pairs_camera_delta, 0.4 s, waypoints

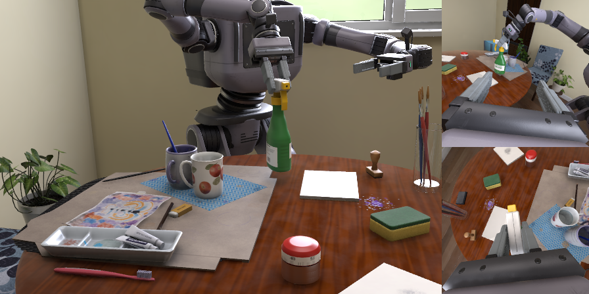R 138 -143 1151, 18 93 -33, -96 10 -25, 28. L 431 -224 1405, -88 26 -40, -46 -23 86, 94. Camera 425, -3 -96 -28

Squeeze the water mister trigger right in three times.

R: position x=-48 y=+27 z=-90 rotation rx=+0.1 ry=+6.3 rz=+1.5 grip=-28 | L: position x=+2 y=-1 z=+1 rotation rx=+0.0 ry=+0.1 rz=+0.1
